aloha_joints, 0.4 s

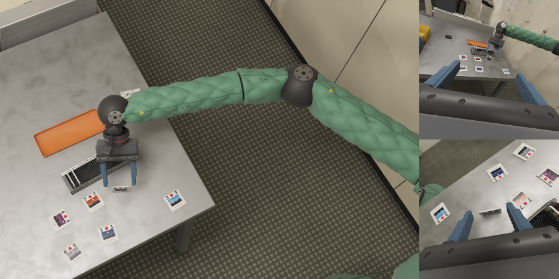R joints 78 27 -82 60 -58 82 -86, 952 -85 868, -28 62 -73, 91 40 0, 66. L joints 30 50 -13 111 -80 55 -26, 789 297 1055, 48 -84 -25, -84 -52 13, 110. Torso joints 608. Camera 672 325 2345, 5 -39 -92, -94 -33 8
[0.526, 0.867, -0.221, 1.941, -1.391, 0.955, -0.451, 1.00, 1.370, 0.469, -1.434, 1.047, -1.006, 1.424, -1.494, 0.60, 0.608]

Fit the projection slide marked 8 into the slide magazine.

[0.526, 0.867, -0.221, 1.942, -1.392, 0.955, -0.451, 1.00, 1.352, 0.464, -1.437, 1.049, -1.014, 1.406, -1.500, 0.60, 0.608]
